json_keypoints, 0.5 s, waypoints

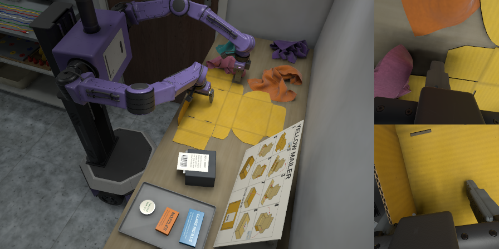R 500 52 817, 7 31 -95, 99 -14 3, 94. L 658 221 825, 0 0 -100, -13 -99 0, 0. Base. Camera 634 -915 1766, -13 63 -76, 98 22 1
{"right": {"points": [491.8, 15.0, 930.9, 443.5, 59.7, 815.6, 556.2, 44.2, 818.5]}, "left": {"points": [658.2, 220.8, 945.1, 656.9, 210.7, 825.1, 659.5, 230.5, 825.1]}, "base": [0.0, 0.0, 0.000]}

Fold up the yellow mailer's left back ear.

{"right": {"points": [496.1, 14.9, 918.5, 444.9, 59.5, 804.3, 557.9, 44.2, 804.6]}, "left": {"points": [661.9, 222.7, 932.6, 660.8, 212.6, 812.7, 663.3, 232.4, 812.6]}}
